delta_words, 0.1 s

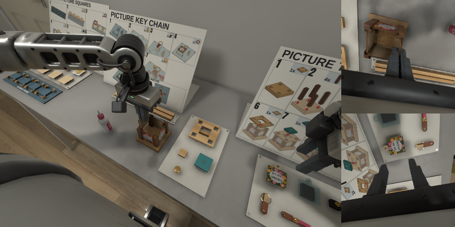R 294 320 139, -1 100 0, -49 0 -87, 40. L -85 371 297, 1 100 0, -87 1 49, 2. Base. Head 25 50. Camera 461, 0 77 64, 100 0 0

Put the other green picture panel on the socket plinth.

R right 0 L down 5 close 2 B500500500 E500500
